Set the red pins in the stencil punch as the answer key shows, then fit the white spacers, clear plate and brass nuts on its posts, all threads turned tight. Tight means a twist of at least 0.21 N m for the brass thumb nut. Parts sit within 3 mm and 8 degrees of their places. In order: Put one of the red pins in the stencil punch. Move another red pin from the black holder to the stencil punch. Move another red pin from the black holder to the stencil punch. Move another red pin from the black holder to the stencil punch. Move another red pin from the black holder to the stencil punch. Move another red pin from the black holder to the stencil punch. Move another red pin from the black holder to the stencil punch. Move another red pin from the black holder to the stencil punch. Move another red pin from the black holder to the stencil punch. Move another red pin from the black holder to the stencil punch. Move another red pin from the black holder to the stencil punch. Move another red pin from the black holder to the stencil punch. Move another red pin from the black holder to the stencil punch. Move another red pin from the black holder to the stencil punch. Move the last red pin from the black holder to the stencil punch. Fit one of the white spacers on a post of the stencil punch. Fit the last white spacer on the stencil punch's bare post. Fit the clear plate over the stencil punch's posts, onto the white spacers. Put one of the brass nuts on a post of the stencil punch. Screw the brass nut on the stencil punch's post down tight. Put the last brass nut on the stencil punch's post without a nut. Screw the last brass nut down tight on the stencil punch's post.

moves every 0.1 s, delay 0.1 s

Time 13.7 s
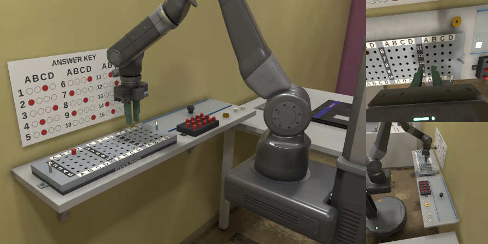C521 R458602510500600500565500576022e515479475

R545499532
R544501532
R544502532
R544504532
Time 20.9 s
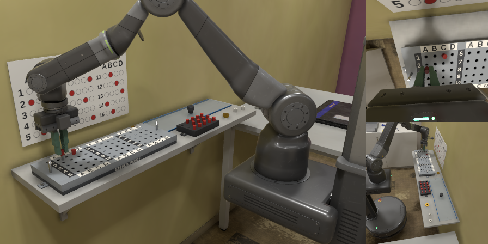C521 R410610465500600500565500576011e487500453

R501516500
R502514500500500501510
R502508500
R501502500500500500500
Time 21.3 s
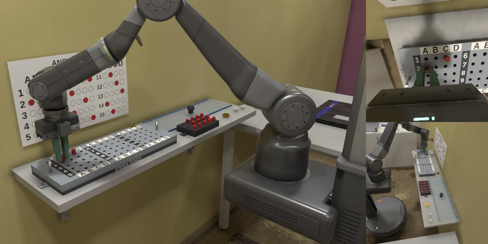C521 R410616465500600500565500576011e485503452

hold
R501498500
R502491500
R503482501
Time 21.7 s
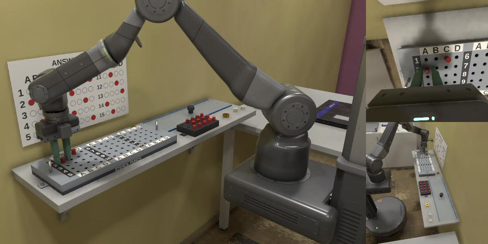C521 R410617465500600500565500576021e485503452

R509473506
R518470513
R530475522
R539483530
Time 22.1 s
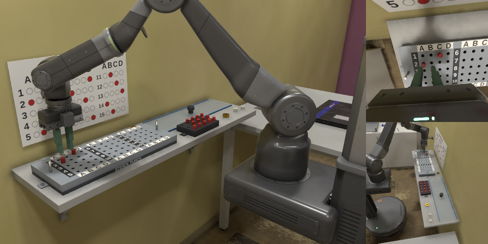C521 R414607467500600500565500576021e490497454

R543491534
R544495533
R545498533
R545498533
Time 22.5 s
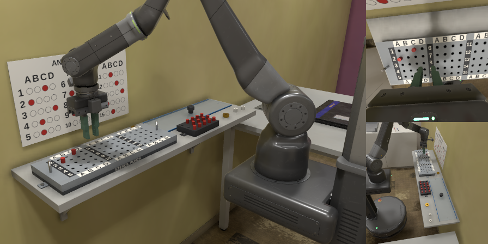C521 R431603480500600500565500576021e502486460

R545499534
R544499534
R544499534
R545499533
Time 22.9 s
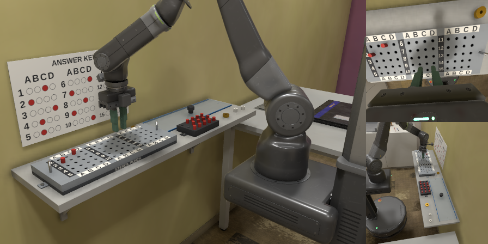C521 R450602494500600500565500576021e512480467

R545499533
R544499533
R544500533
R544500533
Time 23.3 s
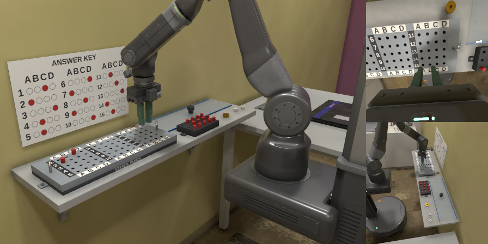C521 R469602508500600500565500576021e521475473

R544501533
R544502533
R544504533
R543507533
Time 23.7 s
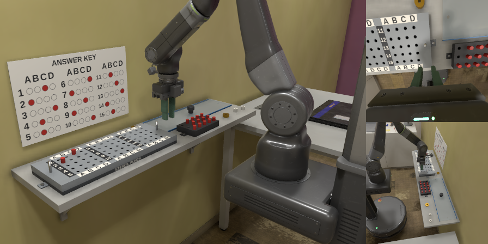C521 R488603522500600500565500576021e529473479

R541513531
R537517528
R526517520
R515514511
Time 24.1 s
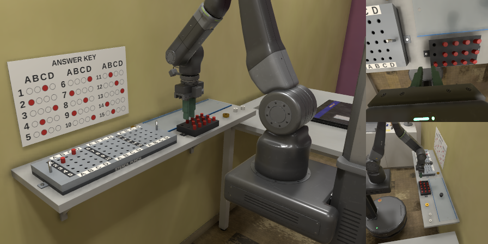C521 R506608535500600500565501576021e533474488

R507508504
hold
hold
hold
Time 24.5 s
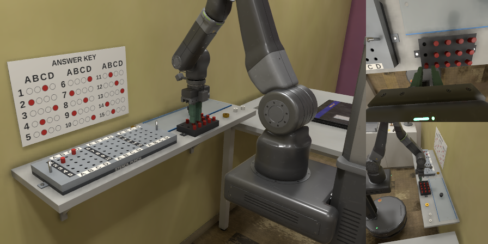C521 R510612538500600500565500576021e532476492

hold
hold
R499500498
hold
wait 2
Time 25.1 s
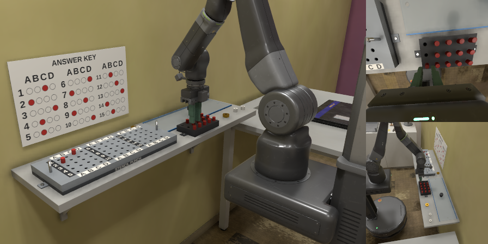C521 R509612537500600500565500576021e532476492

R501507500
R501515500
R500516499
R500511499
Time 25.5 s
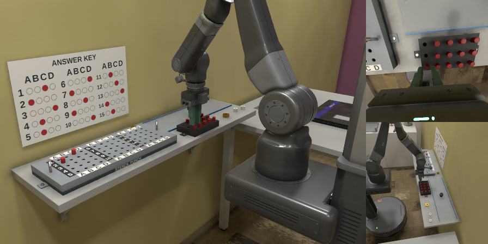C521 R509615537500600500565500576021e530477494

R501505499
R501501499
hold
R500500499500500500486
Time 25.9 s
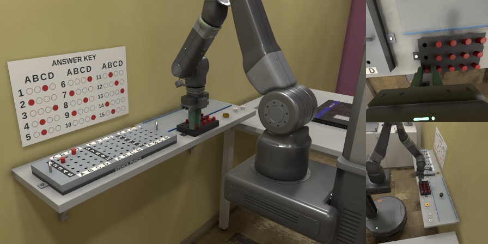C521 R509618537500600500565500576021e528479496

hold
hold
hold
R501498499
R501491499
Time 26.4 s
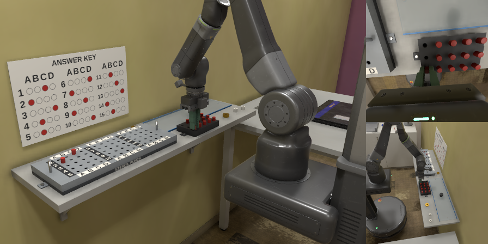C521 R509619537500600500565500576011e528479496

R501483499500500500495
R500473499
R497468496
R486473487
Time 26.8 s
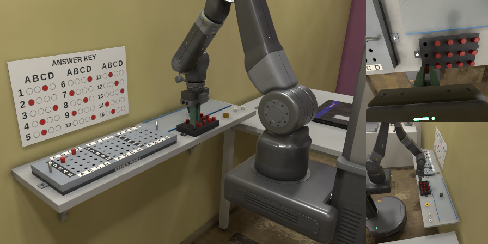C521 R509612537500600500565500576011e532476492

R473483478
R464492471
R460497468
R459499466500500501500
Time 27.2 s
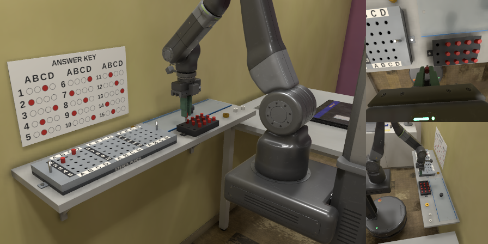C521 R499604529501600500565499576011e533473483

R459499466
R459500466
R459500466
R459500466
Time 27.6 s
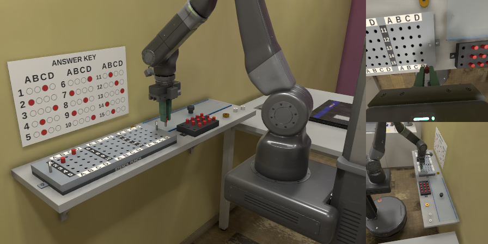C521 R481604516500600501565499576011e526474477

R459499467
R459499467
R460499466
R460500466
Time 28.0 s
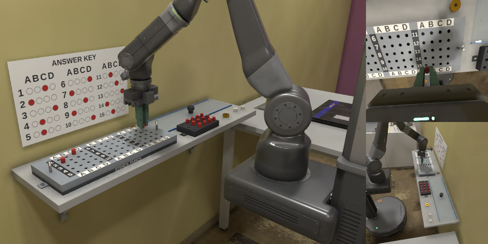C521 R463604502500600501565499576011e517477470

R459500467
R459501467
R460503467
R462507468
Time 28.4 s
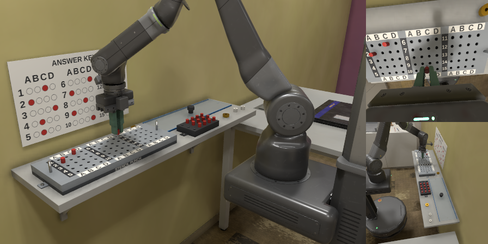C521 R444604488500600500565499576011e508482464

R466510471
R476511480
R486510488
R495505495
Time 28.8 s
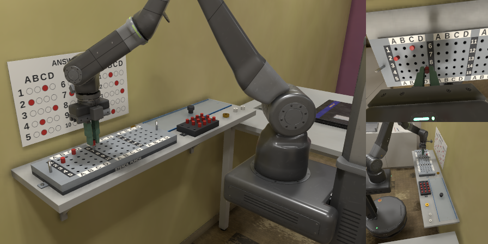C521 R430608476501600500565499576011e498489458

R499501499
hold
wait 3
R502499500
R503499501
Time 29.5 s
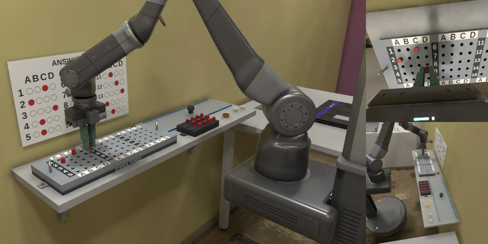C521 R428610475500600500565500576011e496491458

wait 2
R501499500
hold
R501503500
R501509500
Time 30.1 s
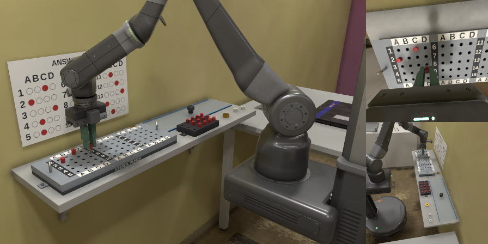C521 R428610475500600500565500576011e497491458

R501514500
R501515500
R502512500500500500510
hold
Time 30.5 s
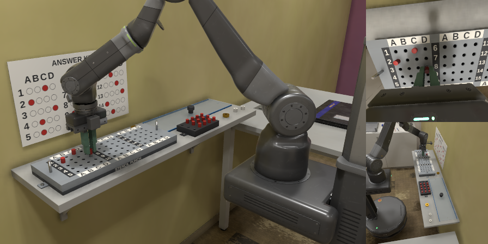C521 R428615475500600500565500576011e494493458

hold
hold
hold
hold
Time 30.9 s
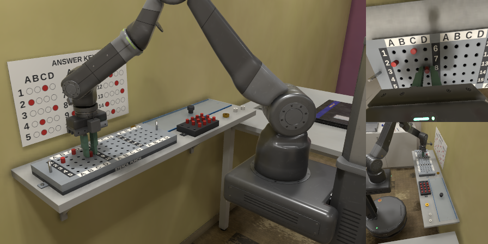C521 R428617475500600500565500576021e493494458

R501496501
R501488501
R504479504
R510471510
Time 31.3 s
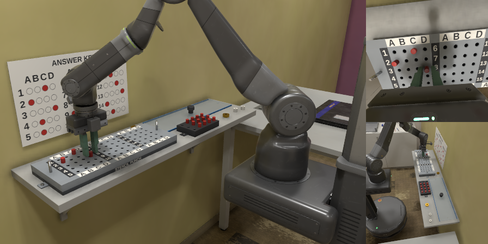C521 R428615475500600500565500576021e494493458

R520471520
R529478530
R534487537
R536493539
